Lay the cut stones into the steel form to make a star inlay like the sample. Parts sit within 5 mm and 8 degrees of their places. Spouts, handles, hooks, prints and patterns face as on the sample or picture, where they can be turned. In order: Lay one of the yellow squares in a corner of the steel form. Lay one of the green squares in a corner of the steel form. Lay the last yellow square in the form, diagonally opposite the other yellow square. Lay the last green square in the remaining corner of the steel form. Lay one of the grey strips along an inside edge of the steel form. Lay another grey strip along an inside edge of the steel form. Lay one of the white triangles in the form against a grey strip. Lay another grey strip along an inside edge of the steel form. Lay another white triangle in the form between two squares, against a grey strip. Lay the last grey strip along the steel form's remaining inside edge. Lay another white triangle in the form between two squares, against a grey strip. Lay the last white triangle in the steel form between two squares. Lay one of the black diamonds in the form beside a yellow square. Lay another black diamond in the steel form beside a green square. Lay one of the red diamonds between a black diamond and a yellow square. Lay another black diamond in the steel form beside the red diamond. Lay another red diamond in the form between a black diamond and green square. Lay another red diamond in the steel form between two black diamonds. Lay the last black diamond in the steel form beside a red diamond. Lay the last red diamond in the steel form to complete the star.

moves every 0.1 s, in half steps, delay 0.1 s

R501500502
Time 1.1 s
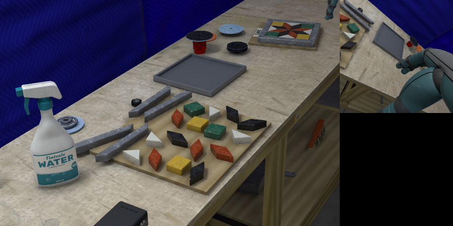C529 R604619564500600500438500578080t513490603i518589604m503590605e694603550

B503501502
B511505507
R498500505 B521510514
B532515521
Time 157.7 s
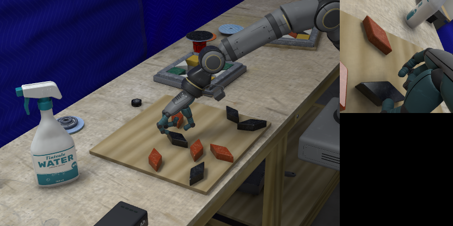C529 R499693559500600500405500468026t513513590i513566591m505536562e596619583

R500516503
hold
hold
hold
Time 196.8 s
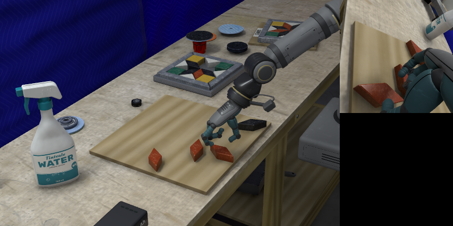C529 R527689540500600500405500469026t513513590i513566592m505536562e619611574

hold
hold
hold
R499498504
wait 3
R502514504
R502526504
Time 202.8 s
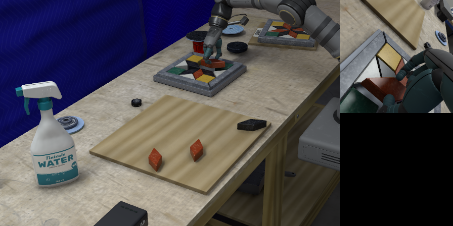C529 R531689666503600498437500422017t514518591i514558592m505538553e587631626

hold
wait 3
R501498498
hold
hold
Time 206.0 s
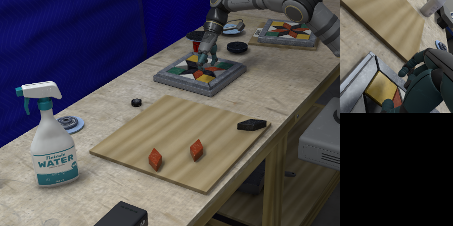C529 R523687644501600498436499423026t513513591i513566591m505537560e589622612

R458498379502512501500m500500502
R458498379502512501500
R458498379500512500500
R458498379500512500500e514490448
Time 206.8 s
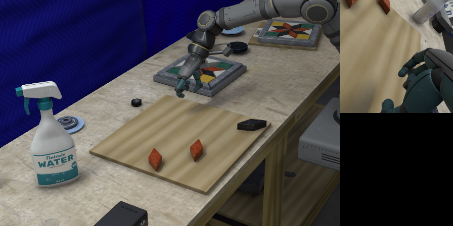C529 R507686598501600498424500435026t513513591i513566591m505537562e595617592

R457500378502512501500
R457498380500512503500
R457498380499512502500e488528446
R457498380499512502500
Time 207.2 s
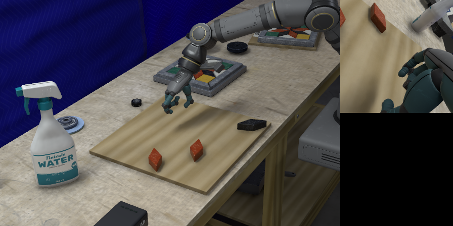C529 R499686575501600499419500441026t513513591i513566591m505537562e593621583

R458500379500512500500
R458502379502512501500
R459506382500512503500
R462510394499512502500
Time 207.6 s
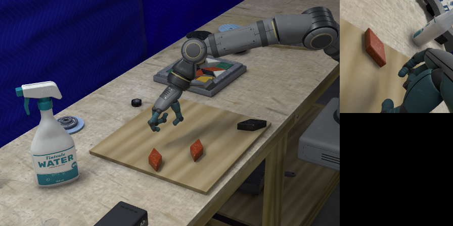C529 R491687552501600500415501448026t513513591i513566591m505537562e589630574

R467512408499510502500
R474510428499508502500
R481506448
R490502473
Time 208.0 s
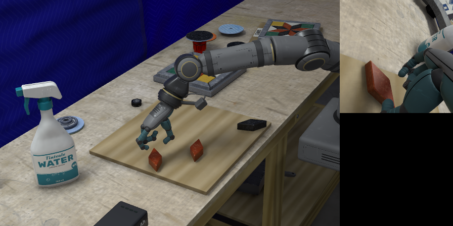C529 R485689537500600500412500452026t513513591i513566591m505537562e584641569

R497500490500502500500
hold
hold
hold
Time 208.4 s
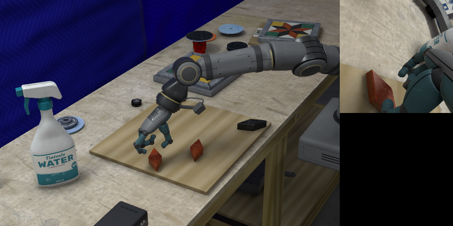C529 R485689536500600500412500453026t513513591i513566591m505537562e583643569

hold
hold
R500498503
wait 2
R502514504
R502526504
R503532502
R500526503
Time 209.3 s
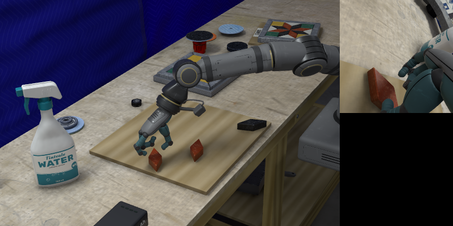C529 R485692536500600500412500453026t513513591i513566591m505537562e583643569

R500516503
R500506503
hold
hold
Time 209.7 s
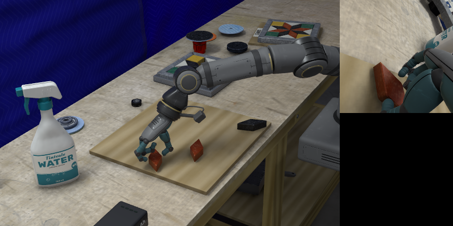C529 R485695536500600500412500453026t513513591i513566591m505537562e583644568

hold
Rt500502500i500497500
Rt501505499i501495500
Ri501495500
Ri501495500
Rt500501500i500495500
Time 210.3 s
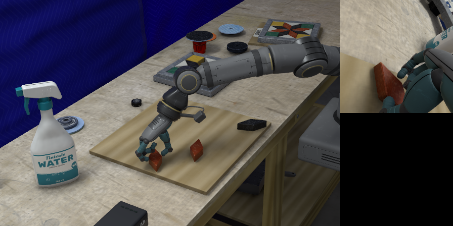C529 R485695536500600500412500453019t514517590i514561592m505537562e583643568

Rt500501500i500495500
Rt500499500i500499500
Rt500501500i500498499m500500499
Rt500502499i500497498m500500498
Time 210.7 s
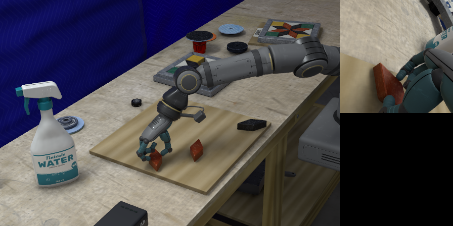C529 R485695536500600500412500453018t514517590i514558592m505537562e583643568

Rt501504499i501495498m500500497
R502496501
R502488501t500505499i501494499m500500497
R500478503i501493498
R500466503t500506498i501492498m500500497
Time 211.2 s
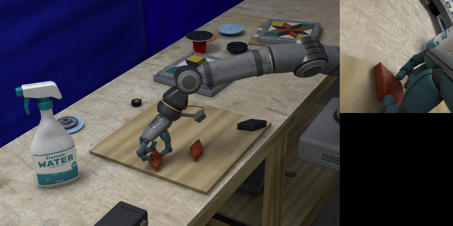C529 R485694536500600500412500453017t514518591i514558592m505537558e583643569

R499460504t500507498i501491497
R494452518500504500500t500508497m500500497
R486448535500512500500
R477448560497522500500
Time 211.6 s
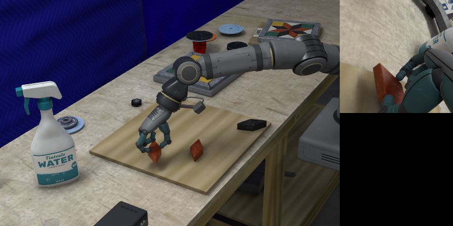C529 R484687537500600500411500455017t514518591i514558592m505537555e582642571

R469452582497528500500t500509497i502490496m500501498
R463460600500536500500
R462468611500540500500
R465474616500544500500
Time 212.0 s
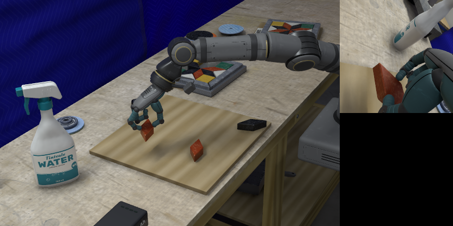C529 R478679553500600499404500473017t514518591i514558593m505538553e579643578

R473476620500544500500
R481480618500544500500
R491484616500544500500e501494516
R502486614499544502500e507482500
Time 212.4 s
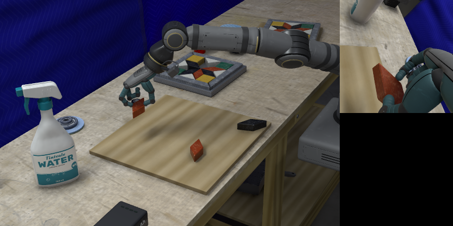C529 R473675575500600499400500501017t514518592i515558593m505538553e576643584

R512488611499544502500
R522490611499544502500
R526492609500544500500
R530494607500544500500
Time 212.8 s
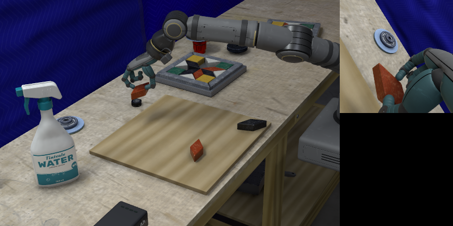C529 R476673595499600498404500529017t514518592i515558593m505538553e579638583

R533498610500544500500
R537500608500544500500
R540502607500544500500
R541502606500546500500e500500500
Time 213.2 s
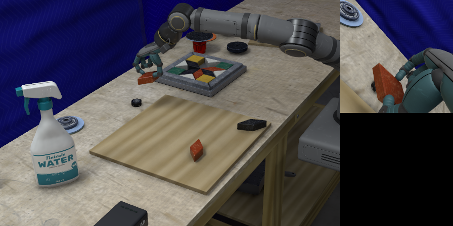C529 R482673615498600498417500555017t514518592i515558593m505538553e581635583

R545506606500546500500e496504502
R547510605500544500500e495506504
R549512604500544500500
R552514604500544500500
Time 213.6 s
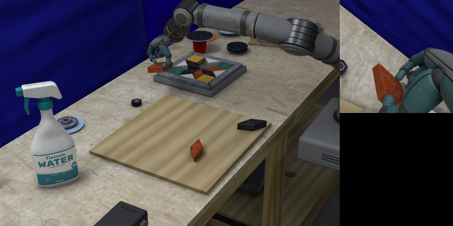C529 R490674635497600498436500577017t514518592i515558593m505538553e580636584

R554518605500544500500
R557526605500544500500
R556534602500544500500
R553542592500540500500
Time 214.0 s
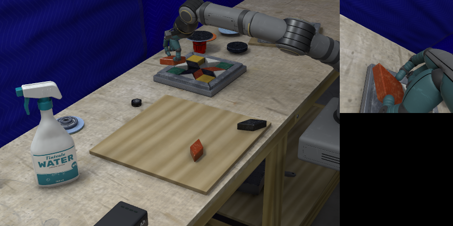C529 R500679654497600498461500592017t514518592i515558593m505538553e578638588

R546544582500534500500
R535540564500526500500e482530517
R525532546500520500500e486526512
R515520526e492516507
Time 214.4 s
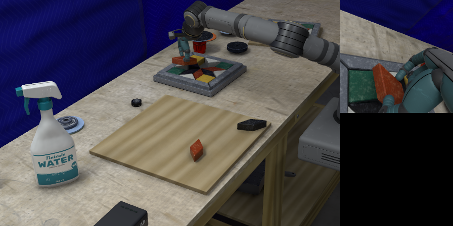C529 R508687669496600499481500598017t514518592i515558593m505538553e575642591

R507508510e499504502
hold
hold
hold
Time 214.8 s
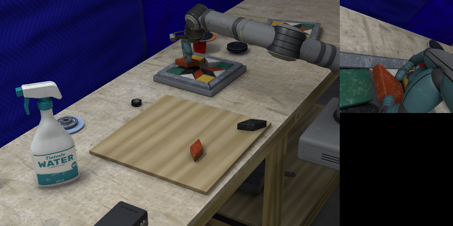C529 R509689671496600499484500599017t514518592i515558593m505538553e575643592

R502504501501502498500
R502508501501504498500
R502512501
R502514501
R502516501
